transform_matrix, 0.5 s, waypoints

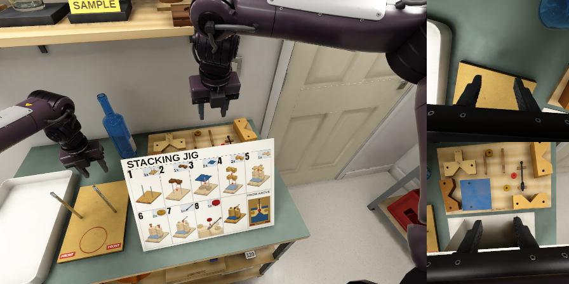R 554 -97 1178, 26 0 -97, 0 -100 0, 50. L 611 314 937, 0 -1 -100, 19 -98 0, 52. Base. Head -11 46. Camera 136 -14 1513, 67 -14 -73, -20 -98 0
right matrix: 0.966 0.001 0.257 0.554 0.002 -1.000 -0.004 -0.097 0.257 0.004 -0.966 1.178; gripper: 0.050
left matrix: 0.982 0.190 -0.004 0.611 0.190 -0.982 -0.005 0.314 -0.004 0.004 -1.000 0.937; gripper: 0.052
base: 0.000 0.000 0.000
head: -0.199 0.809

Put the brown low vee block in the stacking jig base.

right matrix: 0.967 0.001 0.256 0.554 0.002 -1.000 -0.003 -0.098 0.256 0.004 -0.967 1.178
left matrix: 0.993 0.121 0.000 0.639 0.121 -0.993 -0.007 0.163 -0.001 0.007 -1.000 0.941
